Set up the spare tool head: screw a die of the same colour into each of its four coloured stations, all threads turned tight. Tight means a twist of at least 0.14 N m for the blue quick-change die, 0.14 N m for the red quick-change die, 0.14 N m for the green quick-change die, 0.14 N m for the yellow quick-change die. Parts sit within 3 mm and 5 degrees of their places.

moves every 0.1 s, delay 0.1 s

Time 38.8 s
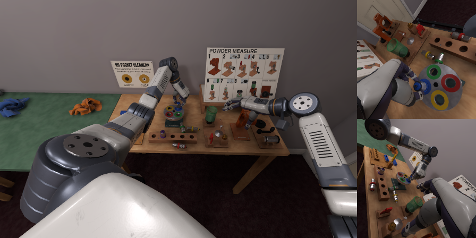C547 R562605356474594522429466562096t515488623i521606624m504606625r487607622l472604602e596592255 L502633410483598511416480551011t515472624i515436625m507456563r490457556l478458551e465596346 E542547

L498500498500557500500t502482495i503517495
L498499498500555500500
L498499499500550501500e511477509
L498500500500544501500e503480507
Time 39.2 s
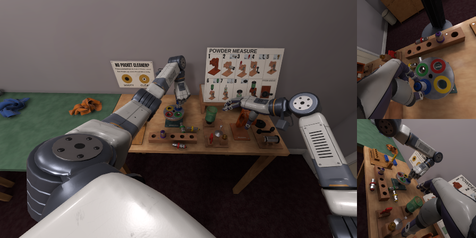C547 R562605356474594522429466562096t515488623i521606624m504606625r487607622l472604602e596592255 L502633410495598519475480595012t515472624i516436625m507455563r490457556l478458551e471585351 E542547

L498500500500529500500
L499500500500514500500
L499500500
hold
